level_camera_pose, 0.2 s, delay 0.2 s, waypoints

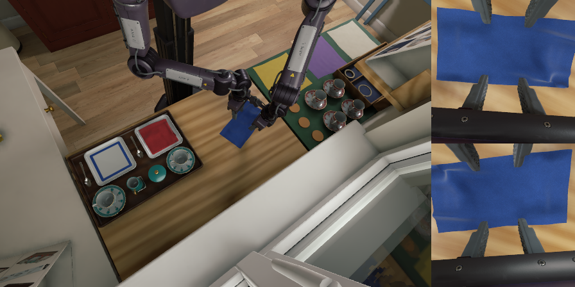R 200 829 469, 15 98 -11, -59 0 -81, 43. L 275 829 415, -16 98 11, 59 0 81, 43. Base. Camera 886, 11 93 35, 99 -12 0
R550707367515598489441500419043 L569707354484598511559500581043 B500500500

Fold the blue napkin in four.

R551712366516598489442500419043 L568712354485598511559500581043
